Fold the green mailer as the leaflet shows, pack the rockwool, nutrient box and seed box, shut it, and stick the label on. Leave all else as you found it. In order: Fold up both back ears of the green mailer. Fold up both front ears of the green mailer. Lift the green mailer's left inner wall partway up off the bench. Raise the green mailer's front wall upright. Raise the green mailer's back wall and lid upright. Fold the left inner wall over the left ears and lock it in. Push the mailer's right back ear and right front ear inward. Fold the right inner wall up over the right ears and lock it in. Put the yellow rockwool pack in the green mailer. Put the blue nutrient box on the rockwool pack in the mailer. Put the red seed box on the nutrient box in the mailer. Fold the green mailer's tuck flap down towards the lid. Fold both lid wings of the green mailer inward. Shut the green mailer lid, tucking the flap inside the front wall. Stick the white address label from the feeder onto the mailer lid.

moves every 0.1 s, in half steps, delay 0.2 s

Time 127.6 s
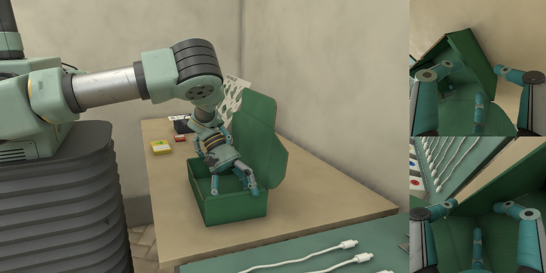C521 R522599397544575449453567558070t500452645i533522643m464520643e493513370 L503590449508593463480538590069t500541643i538482644m460480645e444543515

Rt500522495i509499502 L498532504
Rt500522495i509498502 L496518511
Rt500521494 L495508514
Ri509497501
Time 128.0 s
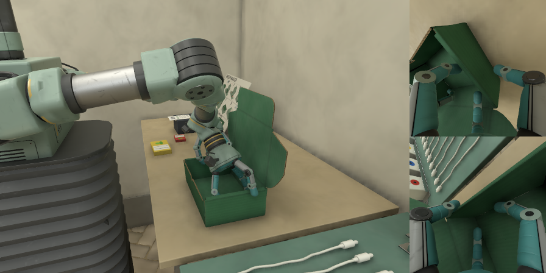C521 R522598397543575450453566558068t500457644i534523643m464520643e493513370 L503596449508593463479538590067t500541643i536480644m464479644e443546514

Ri509496501
Rt500518495i509495501 L498498501
hold
Ri509494501
R494508499500498500500i509493501 L497498500
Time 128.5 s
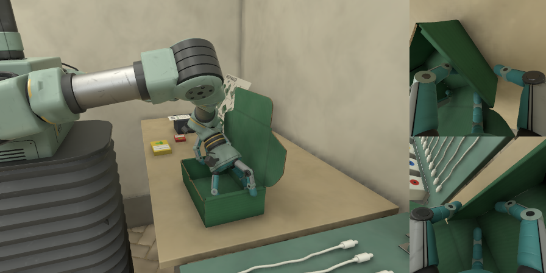C521 R523598397543575450453566558067t500459643i535523643m464520643e493513370 L503596450508593463480538590066t500541643i536480644m464479644e442546515

R496504498499508498500t500517495 L485498497500494500500
R498498494498518494500i509492501 L471498495500488500500m500501499
R498494491495524486500 L461498495500484500500
R496494488490522477500t500514496i507491501 L460496498500484500500
R493492488488512471500 L470496501m500499500
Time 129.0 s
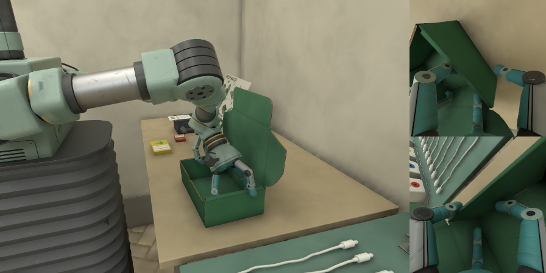C521 R523598397542574447458567561066t500463643i538524644m465521643e493513371 L500596450510593463476538589066t500541643i536480644m464480643e440547517

R493492488488502469500t500510497i504490500 L484498502
R493492488489486470500t500509497i504489500m495498500 L491498505
R494494489491476472500t500507498i503489500m494497501 L496498505m500501500
R493496488492468476500t500505498i502488500 L495498506m500503500
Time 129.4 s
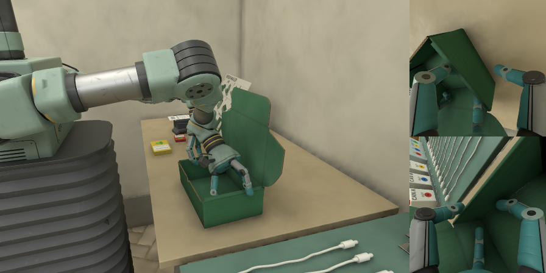C521 R522597395548565441472575560064t500465643i539524644m467522643e492513377 L496596450512593464471538588068t500541643i536477644m464478643e438548519

R493498488492468481500t500504498i502487500m499500500 Li499506499
R495500486493474488500t500503498i502486500m501501500 Lm500505500
R499500488495486494500i503486500 Li498508498
Rt500503499i503486500 Li498509498m500506500
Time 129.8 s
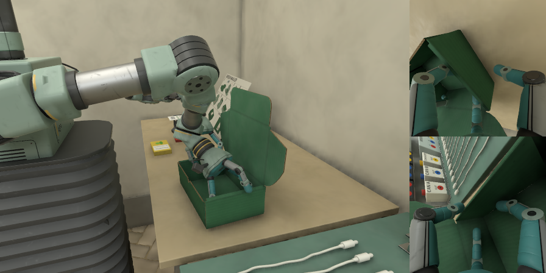C521 R521596395565556448473580553065t500464643i537524643m463520644e491511379 L496596450512593464471538588070t500541643i536473644m464476644e438548519

Rt500503499i504486500 Li497510498m500507500
Rt500502500i505486501m501500500 Lm501508500
R501500489498498497500i505485501 Li497511498
R498500491495498491500t500502500 L498498504500496500500i497512498m501508499
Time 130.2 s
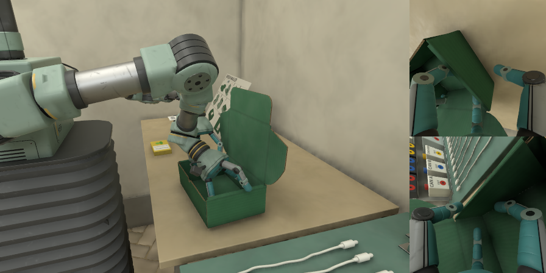C521 R521596396567555450472581552065t500462643i534522643m464521644e491511379 L496596450512593464471538588070t500541643i536473644m464477644e438548519

R494500495495498484500t500502500i507486501 L498498501500494500500
R490500500495492486500i508487500 L498498497501490502500i497513498m501508499
R491498505497488492500t500503499i509488500 L498498497500490503500i498513498
R494498505497486502500 Li498512498m501507499
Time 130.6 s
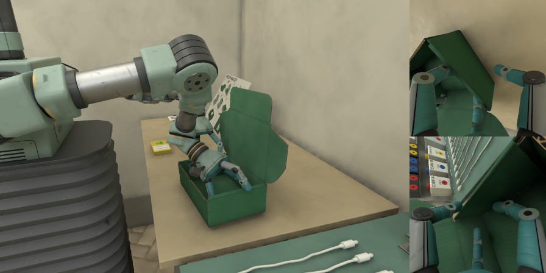C521 R521596396570551450476583551064t500459644i533519643m464521644e490512382 L496596449514593465469538587068t500541643i536476643m464479644e438549519

R496500505499486508500i509491500
R495502504499486518500i509493500
R496506501498488524500t500508498i510494501 L497500502500500500500m501503499
R493508498498490527500i510495501 Li499505499m501501500
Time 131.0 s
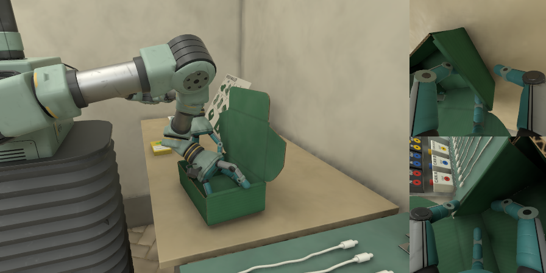C521 R520596398573551455472583549066t500456644i534516643m464521644e490511381 L496596449514593465465538586064t500541643i536484642m464483643e438549519

R494510495500492526500t500508498i510496501e509498465 Li499504499
R494512495500492526500t500508498i510496500e509502465 Li499503500m501500500
R492516493500492526500i509497500e509504465 L498498501i499502500m501499500
R494520492498492527500e508510468 Li500501500m501498500
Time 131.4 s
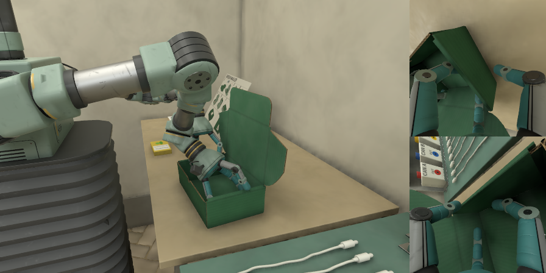C521 R519597398568561459458577548066t500457643i536516644m464521644e491509375 L496596449514592465465538586063t500541643i536485642m464483643e438549519

R494522492500492526500t500510499i510499501 Li499501500
R495522491500494520500t500513499 Li499500500m500498500
R495520494499496516500t500515499i510500501 Li499499500
Rt500518498i510501501
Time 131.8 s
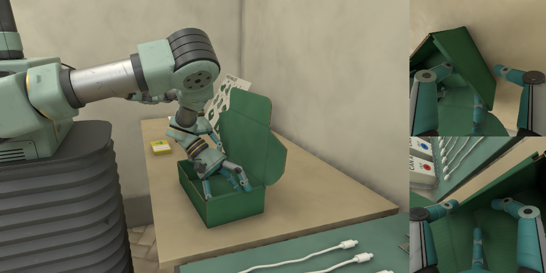C521 R518598398561569461448572546070t500451644i536515643m464521644e492509371 L495596449514592465465538586064t500541643i536483643m465481643e438549519

R496516495t500521497i511502501 Li500499500m499499500
Rt500522496i511503501 Li500499500
R496514495501496504500t500524496i511504502 Li500498500
R496512498t500524495i511504502
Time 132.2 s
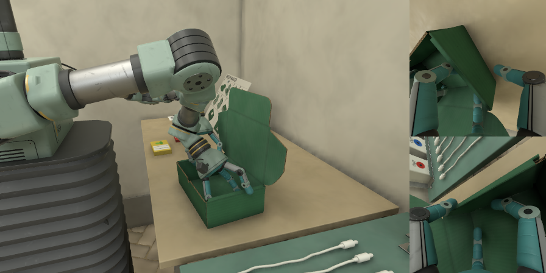C521 R518599397558571461445570545070t500451644i536516642m464521644e492509370 L496596449514593465465538586065t500541643i535482643m465480643e438549519

Rt500523494i510504502
Rt500523494i509504502 Li501499500
Ri509503502
Rt500522494 L500498497
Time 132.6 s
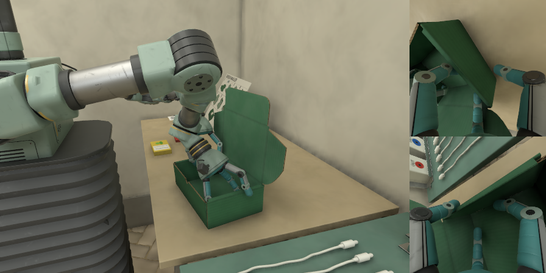C521 R518600397558571461445570545069t500456644i537520643m464521644e493509369 L496596449514593465465538586065t500541643i535480643m465480643e438549519

Rt500522494i508501502
Rt500522494i508499502
Ri507498502
hold
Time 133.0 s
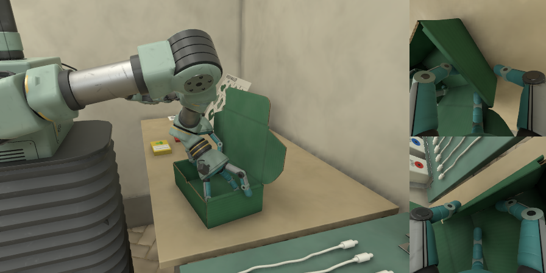C521 R518600397558572461445569546069t500458644i537524644m464521644e493510369 L496596449514593465465538586066t500541643i536479643m465480643e438549519

Ri507497501
Ri506496501 L492498499500496500500m499499500
L479498496500490500500m499499501
R494508499500500500500i506495501 L470498498500488500500
R495504494501504494500i506494501 L475498504
R499500488501508492500i505493501 L485498507m500501499
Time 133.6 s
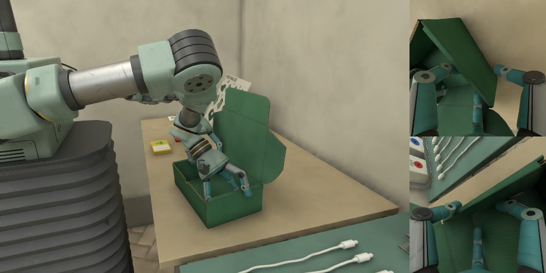C521 R518600397558572462444569546068t500460643i537524644m464521644e493510369 L494596448516593465463538585067t500541643i536479643m464479644e437550520

R501500484501512489500t500516495 Lm501501499
R502500483505516491500t500514495i504491501
R504500482512522496500t500511496i504490501 L500498500
R505500484517528499500t500508497i503489501 L502498503500502500500
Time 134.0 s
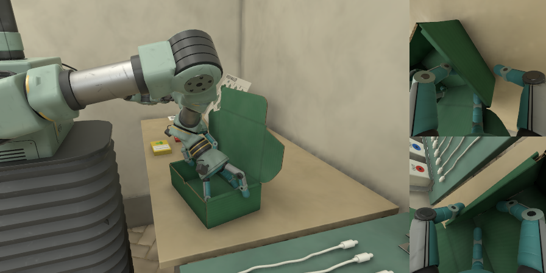C521 R518599396558571459450570551064t500467642i538525644m464521644e493510369 L492596450516592466461538584066t500541643i536479643m465479643e435550521

R506500485522532503500t500504498i503488500 L504498505m499501500
R506498488522534503500t500500499 L506498508500504500500i500503500
R506496488525536503500t500496501i502491500 L507498512501504502500
R504496489524536504500t500490503i501493500 L508498517501506502500i499505500m498501500
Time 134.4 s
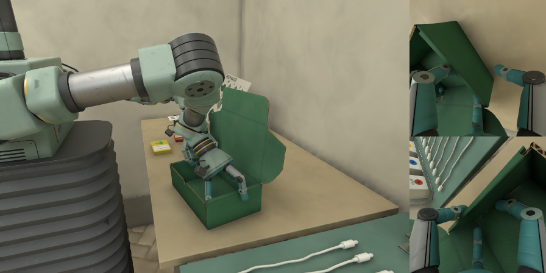C521 R519599394550575458459564565059t500473640i538520644m464521644e494512363 L492596450516592466462538584067t500541643i536476643m465479643e436550521

R503498490525538503500t500489503 L509496518500508500500i499506500
R502496496517538509500t500491502i500495499 L512498521500508500500
R501492504508540519500 L514498522500508500500i499507500
R499488511496536531500i499496499 L516498523500510500500i499508499m499502500
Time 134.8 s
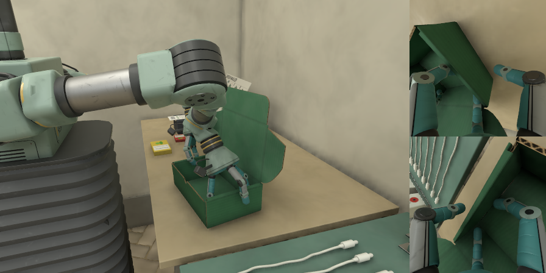C521 R520599393540582460474552581065t500463643i539518644m464521644e495514356 L494596452515593465464538586068t500541643i536476644m464478643e436549522

R501486514490526536500t500499500i499496499 L516498523500510500500
R501486514489510534500 L514498525500510500500i500507499
R502488509492496526500m499495499 L513498523500510500500
R499490508491486512500i499499500m500494499 L512498521500510500500
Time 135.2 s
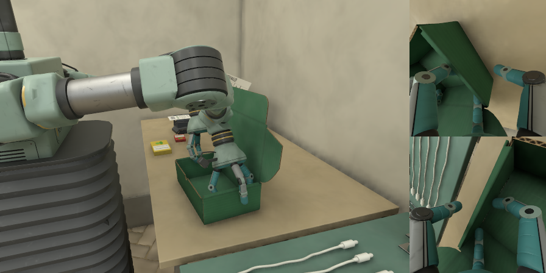C521 R519598395518586453481550584067t500459643i538515643m464525644e494515362 L497596455513593465469538587067t500541643i535478643m463479643e436548522

R494492512484480495500i499500500m500494499 L513498520500510500500i501507499
R490494520477474483500i498500500m501495499 L513498520500510500500
R487494525472472476500i497499500 L513498523500510500500i500508499
R485494527470470475500i497498500m501501500 L512498521500510500500m501501500
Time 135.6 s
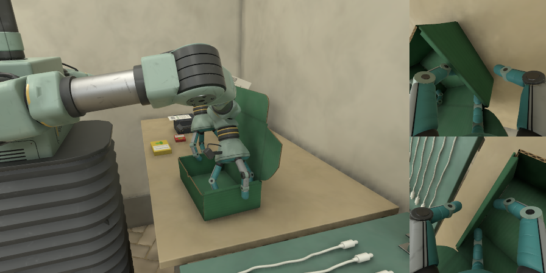C521 R519597397517584448472554579067t500459643i538520643m463520643e493514369 L500596458511593464473538589067t500541643i536478644m463480643e437547521

R486496524470468475500 L511498517500508500500i501508499
R486496521474468477500i498495500 L509498515500508500500
R488498517480468480500i500495500 L507498512
R488498514484470482500i501494500 L506498511500506500500
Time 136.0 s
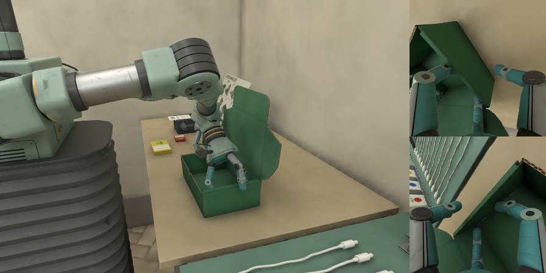C521 R517596402537571440468571563066t500459643i534523643m464520643e490512382 L502596461509592463477538590066t500541643i536479643m464481643e437546521

R487498510485470484500 L503498508m500499500
R486498508487466487500i504495500
R485498507491458495500i505495501 L500498503i500508499
R488500504493462501500i506496501
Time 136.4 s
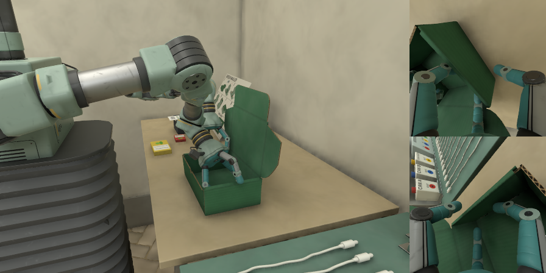C521 R516595405554560442466580550064t500459643i532521643m464520643e487511389 L503596463508592463480538590066t500541643i536479643m465480643e438545521

R493500501496474501500 Lm499499500
Ri507498501
hold
Ri508498502 Li499507499
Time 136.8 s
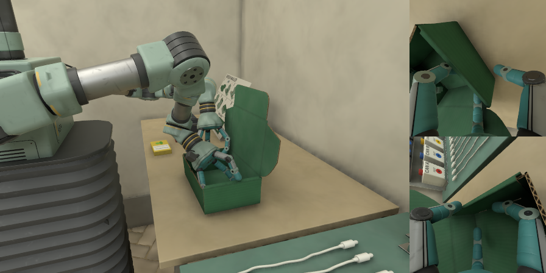C521 R515595407566557451458582540063t500459643i532519643m464520643e487509390 L503596463508592463480538590066t500541643i536480643m465480643e438545521

Ri508498502 Lm498499500
R499500496494500502500i508499502
R499502496485498504500
R500504497480496510500i508499501
R500506497484496515500i509498501
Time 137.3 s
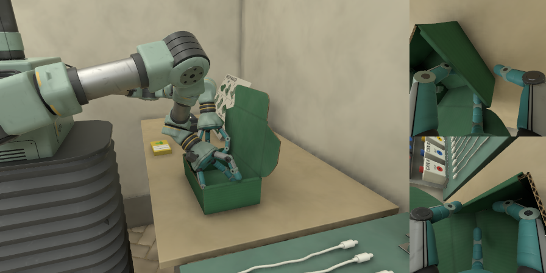C521 R515595408566557451458582539065t500459643i534520643m464520643e486509391 L503596463508592463480538590066t500541643i536480643m464479643e438545521

R502508496489496519500
R502512493494496515500 Li499506500m499500501
R501516492497496510500i510499501 Lm499501501
R501518492499496506500
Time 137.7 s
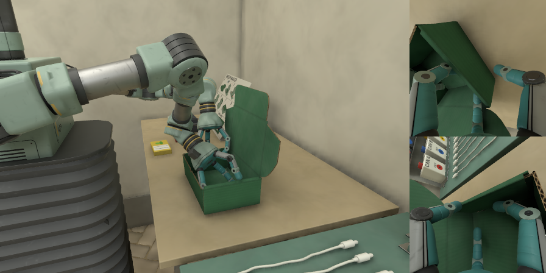C521 R515596408563557447451582530065t500459643i534520643m464520643e486510392 L503596463508592463480538590067t500541643i536480643m464479643e438545521

R501518492499496506500
R503520490499496506500i510501502 Lm500501499
R503522490i510503502 Lm501500499
R504522489499498506500 Li499508498
